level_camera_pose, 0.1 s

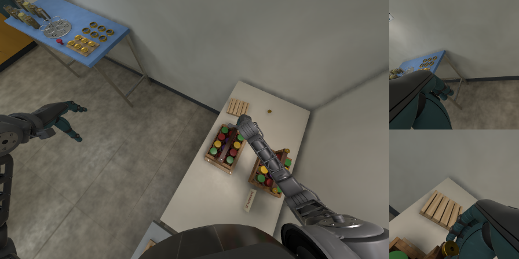R 279 766 305, -1 100 1, 42 0 91, 19, tips 14 28 124, 24 63 125, 6 61 126, -10 43 56. L -411 432 178, 0 100 0, 18 0 -98, 96, tips 15 12 123, 21 -106 124, 4 -106 125, -13 -107 122. Base. Camera 1722, 0 94 34, 100 0 0
R570691326499600501542500591019t500500500i500500500m500500500r500500500 L397608294500600500518500402096t500500500i500500500m500500500r500500500 B500500500

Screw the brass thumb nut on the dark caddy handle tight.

R570691326499600500580501560004t502521493i498490497m500489495r500499501 L397608295500600500518500402096
